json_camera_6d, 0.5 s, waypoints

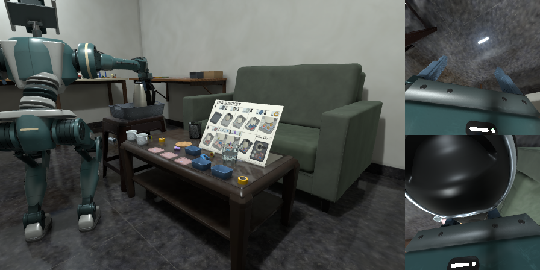R -422 -356 1759, 17 97 15, 57 -22 79, 46. L -1212 -339 1457, -1 90 43, -100 2 -8, 110. Base. Camera 817, -1 -96 -26
{"right": {"position": [-0.422, -0.356, 1.759], "rotation": [-0.806, 0.055, 0.589, 0.566, -0.221, 0.794], "gripper": 0.046}, "left": {"position": [-1.212, -0.339, 1.457], "rotation": [0.081, 0.425, -0.901, -0.997, 0.022, -0.079], "gripper": 0.110}, "base": [0.000, 0.000, 0.000]}

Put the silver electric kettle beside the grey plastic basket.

{"right": {"position": [-0.423, -0.316, 1.769], "rotation": [-0.808, 0.045, 0.587, 0.565, -0.221, 0.795], "gripper": 0.033}, "left": {"position": [-1.212, -0.339, 1.457], "rotation": [0.081, 0.426, -0.901, -0.997, 0.023, -0.079], "gripper": 0.110}, "base": [0.000, 0.000, 0.000]}
